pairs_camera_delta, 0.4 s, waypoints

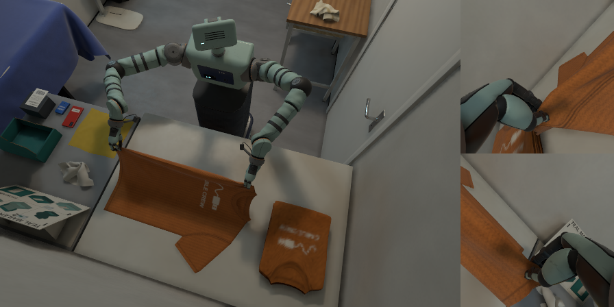R -517 -22 1246, -7 59 80, -27 76 -59, 0, tips 13 29 105, 18 41 105, 3 40 104. L 75 135 1178, -7 60 80, 27 -76 59, 0, tips 15 -34 104, 18 -47 106, 4 -45 105. Base. Camera 1315, 1 -42 -91

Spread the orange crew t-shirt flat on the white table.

R: position x=-6 y=+5 z=-39 rotation rx=-4.1 ry=-1.2 rz=+0.5 thumb thumb_x=+7 thumb_y=+42 thumb_z=-27 index index_x=-4 index_y=-28 index_z=-18 middle middle_x=+1 middle_y=-13 middle_z=-9 | L: position x=-5 y=+5 z=-39 rotation rx=-4.0 ry=-1.1 rz=+0.3 thumb thumb_x=+4 thumb_y=-37 thumb_z=-25 index index_x=-3 index_y=+29 index_z=-17 middle middle_x=+1 middle_y=+15 middle_z=-9 | base forward=+0 left=+0 turn_left=+0.0
